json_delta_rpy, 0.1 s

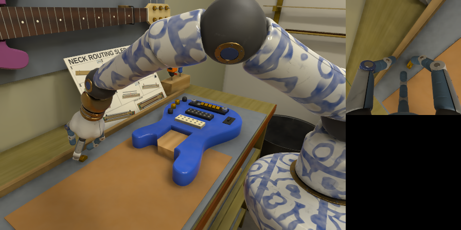R 676 235 54, 47 5 -88, -87 -12 -47, 39, tips 0 -27 147, 24 14 146, -24 14 147. Base. Camera 139 558 459, 49 -75 -45, -83 -56 3

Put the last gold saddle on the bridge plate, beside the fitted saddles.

{"arm": {"position": {"x": -0.6, "y": 0.5, "z": -0.2}, "rotation": {"roll": 0.0, "pitch": 0.0, "yaw": 0.7}}}
